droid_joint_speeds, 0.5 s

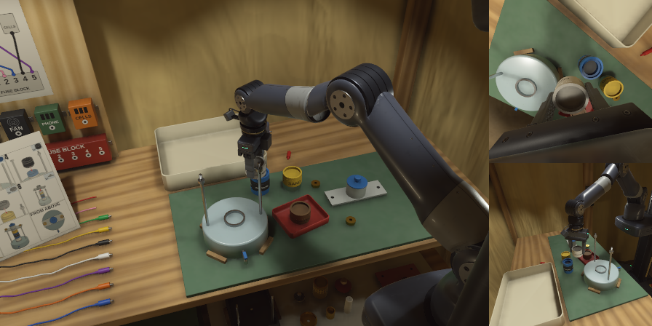R joints -26 64 45 0 71 -26, 620 276 962, 0 0 -100, 79 -62 0, 57. Torso joints 582. Base. Camera -299 498 1761, 75 -16 -64, -24 -97 -5

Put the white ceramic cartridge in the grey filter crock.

[-0.35, -0.14, 0.32, 0.00, -0.19, 0.35, 0.55, 0.000, 0.000, 0.000, 0.000]
